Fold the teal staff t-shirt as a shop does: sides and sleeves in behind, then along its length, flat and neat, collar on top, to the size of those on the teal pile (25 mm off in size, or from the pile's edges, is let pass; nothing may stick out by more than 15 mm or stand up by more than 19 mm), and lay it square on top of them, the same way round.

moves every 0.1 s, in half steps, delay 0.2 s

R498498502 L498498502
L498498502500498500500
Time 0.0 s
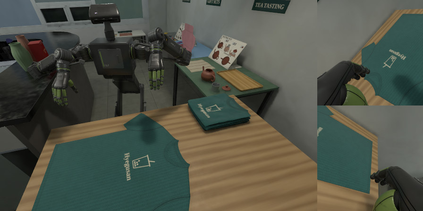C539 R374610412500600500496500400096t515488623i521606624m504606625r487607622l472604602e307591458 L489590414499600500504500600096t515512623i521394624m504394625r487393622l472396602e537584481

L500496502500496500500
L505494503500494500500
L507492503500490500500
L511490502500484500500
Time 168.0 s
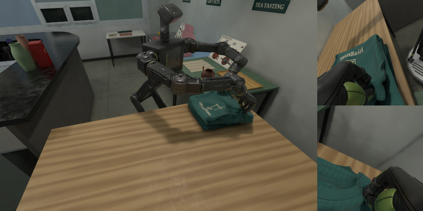C539 R622641417500600500600500499000t515547621i524553626m503554626r488547622l472549610e522591409 L609641469500600500584500554000t517450622i520433625m504441627r488441622l472439610e626593554

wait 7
R487488498499500496500 L487488498500502498500
R477476496499498494500 L479478496501502496500
R468468492501498494500 L470470493503502495500
R464468490501498494500 L464466492503502495500
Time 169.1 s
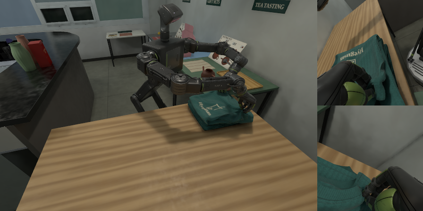C539 R621639417502600500600498500000t515547621i525553626m503554626r488547622l472549610e519590406 L607640469501600500584499554000t517450622i520433625m504441627r488441622l472439610e626592553

R462468491501496492500 L460466491503504495500
R460466491501496492500 L458468491505504493500e501474473
R455468490501496492500e451488474 L456470492505504493500
R451472488500496490500e447492475 L452470490503504493500
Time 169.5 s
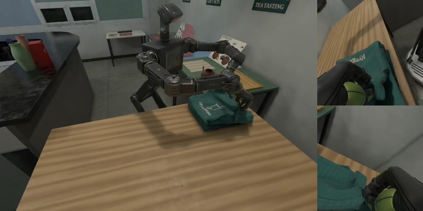C539 R614633415507600500600493502000t515547621i525553626m503554626r488547622l472549610e510589401 L600633467504600503585495552000t517450622i520433625m504441627r488441622l472439610e627588549

R451470488500496490500e445494477 L451472488503504493500
R449480489501496492500 L451478488505506493500
R453478488501496492500 L454480490505506493500
R457482489501496492500 L458482491503504493500
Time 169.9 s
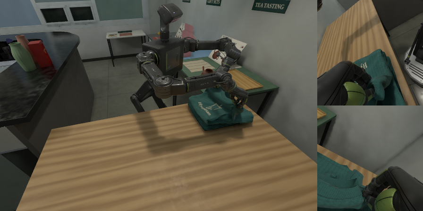C539 R604627412514599501599486505000t515547621i524553626m503554626r488547622l472549610e497587395 L590627465510599506587488549000t517450622i520433625m504441627r488441622l472439610e626583542

R462486493501496492500 L462486493503504495500
R468490493501498494500 L469490495501504496500
R481494497 L482494499
R494496501
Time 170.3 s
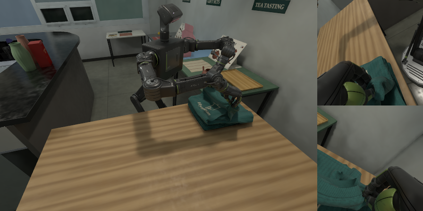C539 R595624410521598501598479507000t515547621i524553626m503554626r488547622l472549610e487588393 L582624463515599508588483545000t517450622i520433625m504441627r488441622l472439610e625580535

hold
L500498502
hold
hold
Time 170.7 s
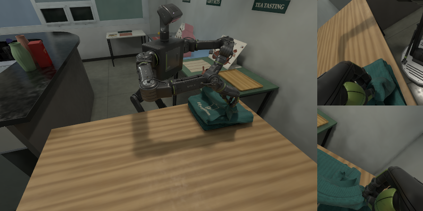C539 R594623409521598502597479507000t515547621i524553626m503554626r488547622l472549610e486588393 L580624462515599508588483545000t517450622i520433625m504441627r488441622l472439610e625579535

hold
L499498504
L499498504
hold
hold
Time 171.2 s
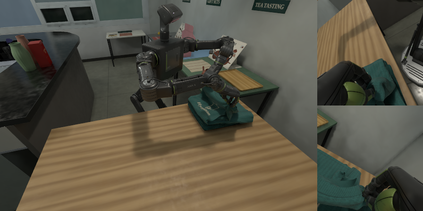C539 R594623409521598502597479507000t515547621i524553626m503554626r488547622l472549610e486588393 L580624463515599508588483545000t517450622i520433625m504441627r488441622l472439610e625579535

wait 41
B499498500
B494492500
B487481500
B480469500
B474460500
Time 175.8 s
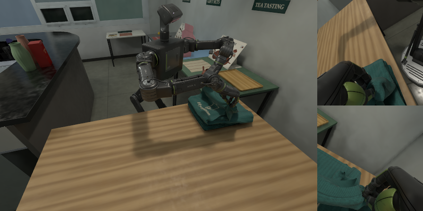C539 R593624409521598502598479507000t515547621i524553626m503554626r488547622l472549610e481588392 L579624462515599507588483545000t517450622i520433625m504441627r488441622l472439610e620579534

B469454500
B467450500
B467449500
B468451500
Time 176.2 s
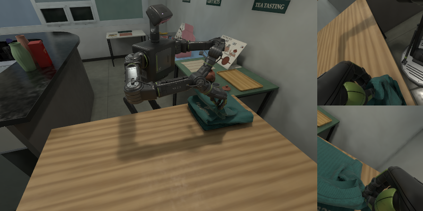C539 R570623403521598502597479507000t515547621i524553626m503554626r488547622l472549610e458588386 L556623457516598507588483545000t517450622i520433625m504441627r488441622l472439610e598579529

B471455500
B475462500
B481471500
B488482500
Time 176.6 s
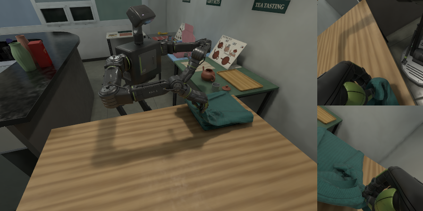C539 R545623397521598502597479507000t515547621i524553626m503554626r488547622l472549610e436588380 L532624450516598508588483545000t517450622i520433625m504441627r488441622l472439610e575580523

B495493500
hold
hold
hold
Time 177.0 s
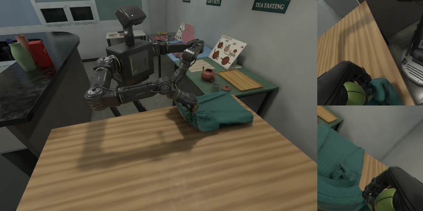C539 R538623395521598502597479507000t515547621i524553626m503554626r488547622l472549610e431588379 L524624449516598508588483545000t517450622i520433625m504441627r488441622l472439610e569580522

hold
hold
hold
hold
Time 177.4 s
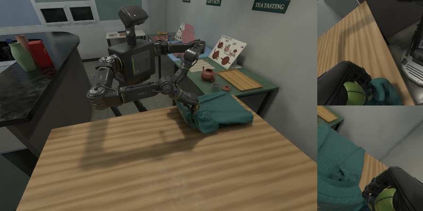C539 R538623396521598502597479507000t515547621i524553626m503554626r488547622l472549610e430588379 L525624449515599508588483545000t517450622i520433625m504441627r488441622l472439610e569579522

hold
hold
hold
R496498501 L496498501
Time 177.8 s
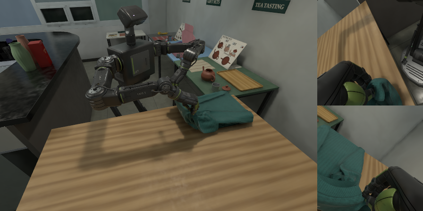C539 R538623396521598502597479507000t515547621i524553626m503554626r488547622l472549610e430588379 L525624449515599508588483545000t517450622i520433625m504441627r488441622l472439610e569579522

R486506499499498496500 L487506498501502496500
R477514496500496490500 L477516494503502493500
R468522493502496487500 L468522492504504491500
R464526490501496486500 L464526490506504489500
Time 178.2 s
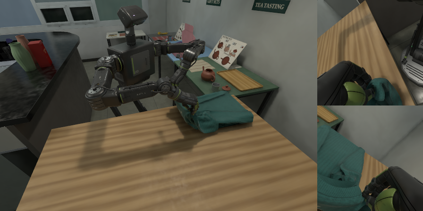C539 R537625395523597502597477508000t515547621i524553626m503554626r488547622l472549610e426590378 L523625448517598508588481544000t517450622i520433625m504441627r488441622l472439610e568579519

R460530491501496484500 L462530491506506487500
R458534491501494484500 L460534491506506487500
R458538491501494484500 L457538489506504487500
R457540489501496484500 L455540490505504485500
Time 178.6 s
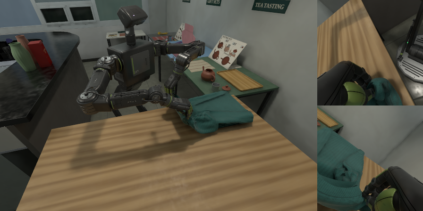C539 R529631393534594504593466511000t515547621i524552625m503554626r488547622l472549610e413596378 L515631446526596512587471539000t517450622i520433625m504441627r488441622l472439610e565579509

R458542491503496483500 L455542490505506485500
R458544491503494485500 L458544491506506487500e467502443
R458546491501496486500 L458546493506506489500
R460548493501496486500 L460546493504504489500
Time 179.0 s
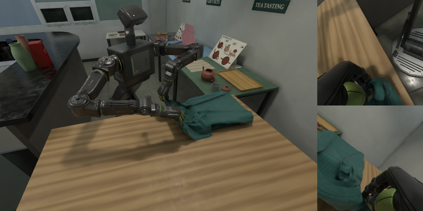C539 R520640391546589507588454514000t515547621i524552625m503554626r488547622l472549610e401602381 L506641443537592515585460534000t517450622i520433625m504441627r488441622l472439610e559580496

R462548495502496487500 L462546495502504487500
R466544494500498488500 L466544494502504487500
R471540495500498490500 L471542495504502489500
R475540496501498492500 L475538496504500489500
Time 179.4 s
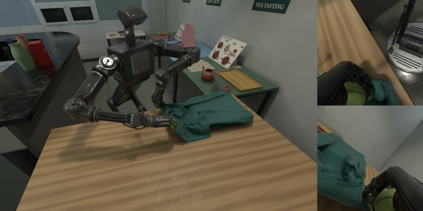C539 R512651389554583510582445515000t515547621i524552625m503554626r488547622l472549610e392612387 L498651441546587517582451530000t517450622i520433625m504441627r488441622l472439610e551583485

R479536498501500492500 L481534497503500491500
R484530499501500494500 L486528499501500494500
R490516502499500496500 L490514502501500496500e488518490
L496502503
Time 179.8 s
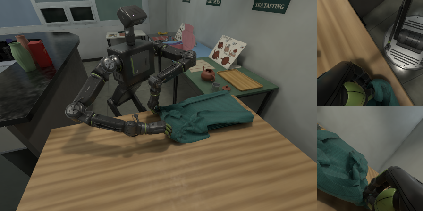C539 R507659387560579511578439514000t515547621i524552625m503554626r488547622l472549610e388622393 L493660440553583519578444528000t517450622i520433625m504441627r488441622l472439610e545587479

hold
hold
hold
hold
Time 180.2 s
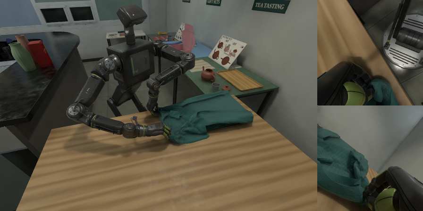C539 R506660387561579511577438514000t515547621i524552625m503554626r488547622l472549610e388623394 L493661440554582520577443528000t517450622i520433625m504441627r488441622l472439610e544589478

hold
R503496504
hold
hold
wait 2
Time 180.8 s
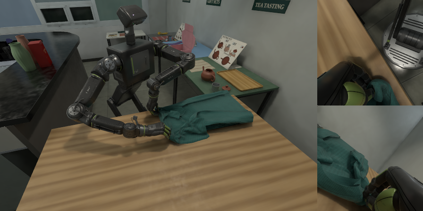C539 R506660387561579511577438514000t515547621i524552625m503554626r488547622l472549610e388622394 L493661440554582520577443528000t517450622i520433625m504441627r488441622l472439610e544588478

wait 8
R503494504499500506500
R502492502498500511500t503515493i496490495m501496497r499506501l498506501 L498494502t501485492i500508498m500506496r500496500l500496500e500510500
R498490500497502507500t501489501i497509500m500511499r499517502l497521502 L498492502500496500500t498512501i501496500m500491499r500487501l499486501e503518504
R494490501500504502500t500467503i497530501m500524500r499533501l499531501 L496492503500492500500t498534503i501485501m500482499r500482500l499482501e500518502
R494488501500504502500t501461504i499528500m500527500r500531500l502530498 L494490501498492502500t498541503i501483501m500478500r500480499l501483500e500512502
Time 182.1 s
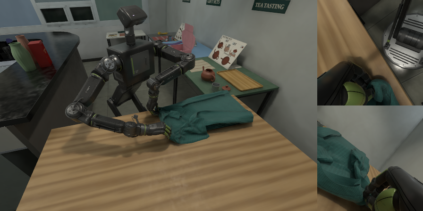C539 R506660387557582510580442515000t514547621i523555626m504557626r487554623l470557611e388618391 L492660440554582520577443529001t517451622i520432625m504439626r488436622l472434610e545591479

R494492503499504504500t500472501i499522499m501518500r501519498l503517498 L494492499498492502500t499531501m500483500l501487498e500504500
R492490501499504504500t500489500i499508499m500509500r501507498l502508498 L494490499498490502500t499514499i500496500r500492499
R488490500499504504500m500503500r501502499 L489490498497490505500t500504499r500497500l500496499
R486490499499504506500 L486490499497492507500
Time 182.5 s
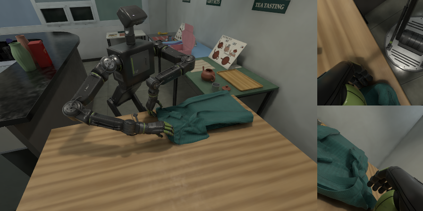C539 R505658387555583508582444512059t515510624i521584625m504583626r487584622l472586610e387614390 L491659439551583523576444534060t515490625i521416626m504416626r488416621l472414609e545592479

R484490499499504508500 L482492499495492507500
R479488498498504511500e490456490 L479492496496490509500
R475488496498504511500e488454492 L477490496496490509500
R473488495500506510500 L473490495494492509500e496518499
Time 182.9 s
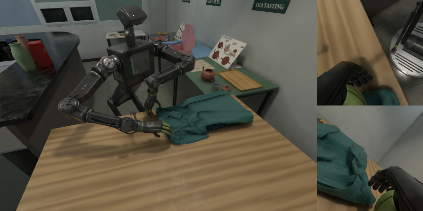C539 R501657386550586506586450510060t515509625i521585626m504584626r488585622l472587609e385607388 L487657438544586524576450541060t515491624i521416626m504415626r488415622l472413609e545592479

R471486497500506512500 L469488495492492512500
R471482497499504516500 L469484495492490514500
R471476497497504519500 L471480495490490514500
R473466497500504520500 L473468497489492516500
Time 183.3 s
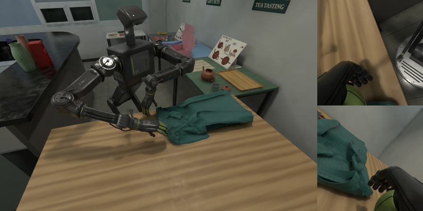C539 R494654384542591503591458507060t515509625i521585626m504584626r488585622l472587609e381598387 L480655436535591523577458549061t515491624i521416626m504415626r488415622l472413609e544595479

R477452496500504522500 L475454498487492519500
R486436499498504525500 L484436499485490521500
R492422501499504527500 L492424501483490521500
R503412504501506526500 L503414506483492521500
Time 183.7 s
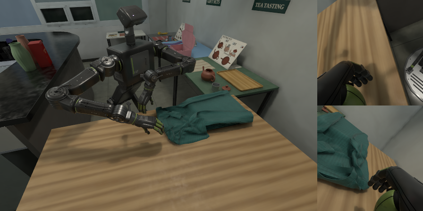C539 R488645382526597501597474504060t515509625i521585626m504584626r488585622l472587609e379592388 L474645435521597515578474557061t515491624i521416626m504415626r488415622l472413609e547595482

R513408506501506526500 L512410508483492521500
R526406510501504526500 L522408510483492519500
R530412511500502522500e574474470 L528416511487492517500
R520446509500502514500e545476482 L520448509494494509500
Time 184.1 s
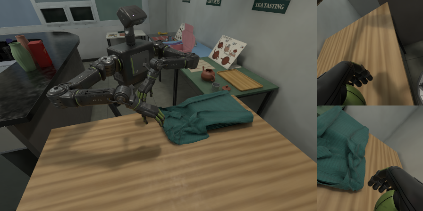C539 R490625383506600500600494500060t515509625i521585626m504584626r488585622l472587609e388589383 L476626435505600503576495565061t515491624i521416626m504415626r488415622l472413609e555591490

R505482505 L507482505
L498498502500500500500
hold
hold
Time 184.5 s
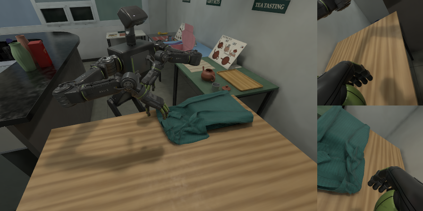C539 R492619384500600500600500499060t515509625i521585626m504584626r488585622l472587609e394586381 L478620436500600500574500567061t515491624i521416626m504415626r488415622l472413609e557590493

R503498504
R505498503
L503500506
hold
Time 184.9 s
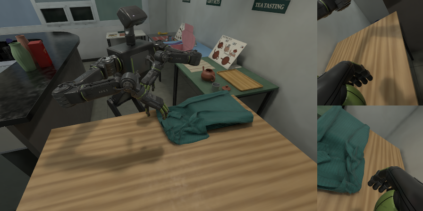C539 R493619383500600500600500499060t515509625i521585626m504584626r488585622l472587609e395586381 L479620436500600500575500567061t515491624i521416626m504415626r488415622l472413609e557590494

R500498502
hold
R501498504
R501496504 L505492505500498500500
R501490506 L516482511500494500500
R503482506 L528472517500490500500
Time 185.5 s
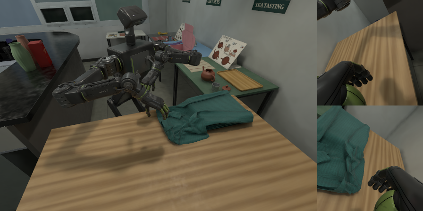C539 R493619383500600500600500499060t515509625i521585626m504584626r488585622l472587609e395586381 L479620436500600500574500567061t515491624i521416626m504415626r488415622l472413609e558590494

R506472509502502502500 L536466522500488500500
R508464511505504503500 L541462525500486500500
R510454510505504503500 L545460526500484500500
R512446510505504503500 L548458528500482500500e523472549
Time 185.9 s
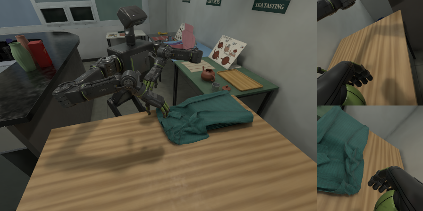C539 R494615384499600502600501498060t515509625i521585626m504584626r488585622l472587609e397584380 L485614440500600500569500572061t515491624i521416626m504415626r488415622l472413609e562586501

R515440514505504503500 L552458529500482500500e522472553
R515436516505504505500 L557458533500480500500
R515432516507504505500 L561460534500480500500
R515426516507506505500 L563460533500480500500
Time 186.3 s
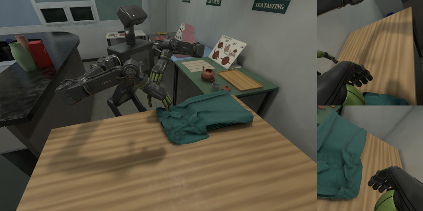C539 R496603387497600506600504495060t515509625i521585626m504584626r488585622l472587609e404579379 L497605445500600500558500581061t515491624i521416626m504415626r488415622l472413609e567581513

R515426516507506505500 L565464533500480500500
R517426515507504505500 L565466535500480498500
R517426515507504505500 L567466535500480498500
R515428516507506505500 L567468533500480500500
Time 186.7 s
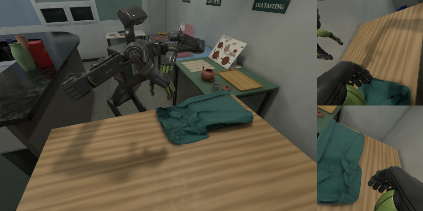C539 R500588389493599511599508491060t515509625i521585626m504584626r488585622l472587609e414572379 L511597452500600500545500589061t515491624i521416626m504415626r488415622l472413609e570578527

R513432514507506505500 L565470533500480500500
R512436512505504503500e535458512 L563472531502480500500
R512442512505504503500 L560476530502482500500
R510450510505504503500 L558478528500482500500
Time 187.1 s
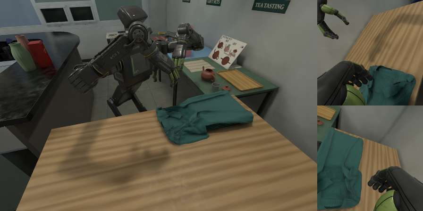C539 R503572392490598517599512488060t515509625i521585626m504584626r488585622l472587609e422563381 L526590459500600500531500595061t515491624i521416626m504415626r488415622l472413609e570577540

R508458509505504503500 L554482527500484500500
R505466507 L549484524500486500500
R503476506502502500500 L542488521500488498500
R499486504 L531490515500492498500
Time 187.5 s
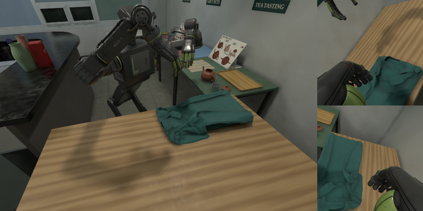C539 R505562394488597521598515486060t515509625i521585626m504584626r488585622l472587609e428557383 L539586465499600500518500598061t515491624i521416626m504415626r488415622l472413609e570577549

L514494508500496500500
Le498496502
R498498500
hold
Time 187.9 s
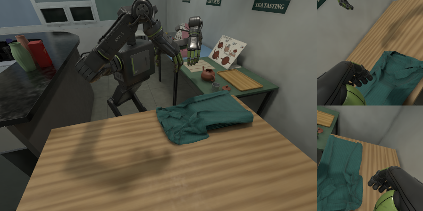C539 R506560395488597521598515485060t515509625i521585626m504584626r488585622l472587609e429557384 L545585468499600500513500599061t515491624i521416626m504415626r488415622l472413609e569577552

hold
hold
R494498501 L494498499
R492498499 L493496497
hold
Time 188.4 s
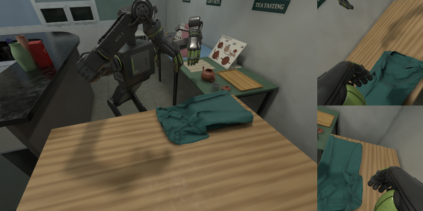C539 R506560395488597521598515485060t515509625i521585626m504584626r488585622l472587609e429557384 L544585468500600500513500599061t515491624i521416626m504415626r488415622l472413609e569577552

hold
hold
R502516502499496504500t500495500i500505500m500505500r500505500l500504499 L483506487496508499500t500504500i500496500m500496500r500496500l500496500
R508536501497494507500t500483500i500516500m500517500r500514500l500513495 L468514471491518497500t500516500i500484500m500484500r500486500l500487496
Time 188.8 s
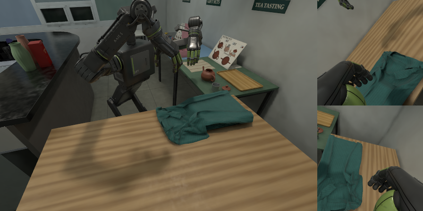C539 R505560395488597521598515485060t515509625i521585626m504584626r488585622l472587609e428557384 L544585467500600500513500599061t515491624i521416626m504415626r488415622l472413609e569577551

R510548500495492507500t500480498i500518499m500521499r500518500l500516493 L463520462490522500500t500520499i500482500m500479500r500483500l500485494
R510550500495492507500t500485498m500515499l500512495 L460524456488524500500l500489494
R510556500493492507500i500506498r500508500e503518495 L455528455488528500500i500494498r500492500l500494497
R510560500493490507500r500505500e503518495 L453530456486530500500r500495500e504522467
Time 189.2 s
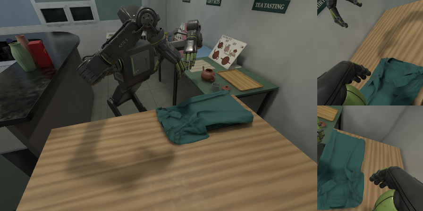C539 R507569394482597518597520490096t515490624i521603625m504604625r488602622l472603603e430561383 L537589459500600492528507596096t515510624i521398625m504396626r488398622l472398604e570581545

R511564502493490507500 L451534454486530500500
R511568502493490507500 L453538454486528502500
R510572500493490507500 L453542454487528504500
R508572501493492507500 L455544453487528504500
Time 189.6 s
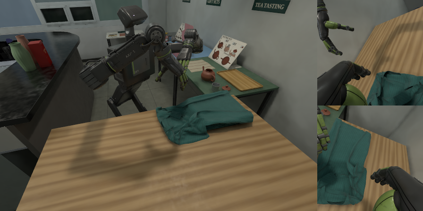C539 R510584394475596511597525496096t515488623i521605624m504606625r488607622l472604602e431566381 L526597448496598483549517586096t515512623i521399626m504394626r487393622l472396602e571587537

R508572501493492505500 L458548457487526504500
R506574501493492505500 L460550460487526504500
R504574501495494505500e501526496 L463552464489524504500
R504574501495494505500 L466554468491520504500
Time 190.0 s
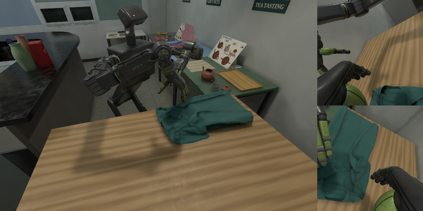C539 R512601394470595504595530501096t515488623i521605624m504606625r488607622l472604602e433573380 L517608438488596475564527572096t515512623i521399626m504394626r487393622l472396602e569597528

R504572501494496503500 L471554473492516503500
R504570501496496503500 L474554478494514503500
R502568502 L477554484496510503500
R500568502498498502500 L481554487496508503500
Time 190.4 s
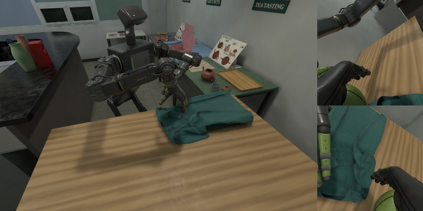C539 R513617393467594500594533504096t515488623i521605624m504606625r488607622l472604602e433579380 L510620431482594472573532561096t515512623i521399626m504394626r487393622l472396602e566607522

R498564502 L484554493
R498560502e498522498 L489552496498502500500e492524503
R498556500 L492552499
R496552501 L494550501
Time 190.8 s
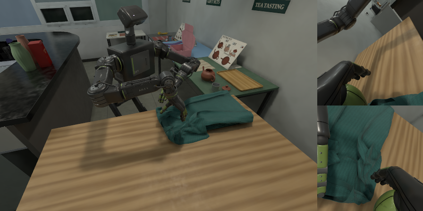C539 R513632393465594499594535504096t515488623i521605624m504606625r488607622l472604602e432585379 L507633428480593471575534557096t515512623i521399626m504394626r487393622l472396602e564614521

R496548503 L494548501
R496542501 L494546501
R494536501498500500500 L496542503
R494530501 L498534502
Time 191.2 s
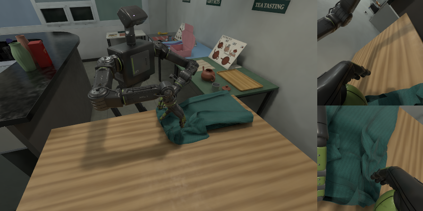C539 R512643393466594499594534504096t515488623i521605624m504606625r488607622l472604602e431590379 L505644428480593471575534557096t515512623i521399626m504394626r487393622l472396602e562620523

R496516501 L498518502
hold
hold
hold
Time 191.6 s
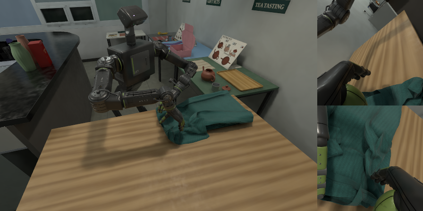C539 R512648393465594498594535504096t515488623i521605624m504606625r488607622l472604602e431592379 L505649428480593471575534557096t515512623i521399626m504394626r487393622l472396602e561622524

R500498502
hold
R502498502 L500496502
hold
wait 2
